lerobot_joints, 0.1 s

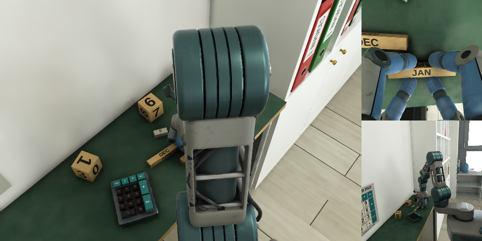R joints 0 48 9 135 0 36 98, 409 -207 21, 0 0 -100, -83 -55 0, 25, tips 0 -23 158, 26 0 157, 0 21 158, -24 0 158. Torso joints 489. Camera 145 165 765, 37 -45 -81, -79 -61 -3
{"j1.pos": 0.3, "j2.pos": 48.3, "j3.pos": 9.2, "j4.pos": 135.0, "j5.pos": -0.1, "j6.pos": 35.6, "j7.pos": 98.0, "grip.pos": 16, "thumb_x.pos": 0.0, "thumb_y.pos": -23.0, "thumb_z.pos": 157.5, "index_x.pos": 26.4, "index_y.pos": 0.0, "index_z.pos": 157.3, "middle_x.pos": 0.0, "middle_y.pos": 21.3, "middle_z.pos": 157.9, "ring_x.pos": -23.6, "ring_y.pos": 0.0, "ring_z.pos": 157.7, "t1.pos": 489.0}

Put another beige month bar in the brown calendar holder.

{"j1.pos": 0.3, "j2.pos": 48.2, "j3.pos": 9.4, "j4.pos": 134.9, "j5.pos": -0.1, "j6.pos": 35.3, "j7.pos": 98.1, "grip.pos": 6, "thumb_x.pos": 0.0, "thumb_y.pos": -24.0, "thumb_z.pos": 157.5, "index_x.pos": 22.4, "index_y.pos": 0.0, "index_z.pos": 157.3, "middle_x.pos": 0.0, "middle_y.pos": 20.3, "middle_z.pos": 157.9, "ring_x.pos": -23.6, "ring_y.pos": 0.0, "ring_z.pos": 156.7, "t1.pos": 489.0}
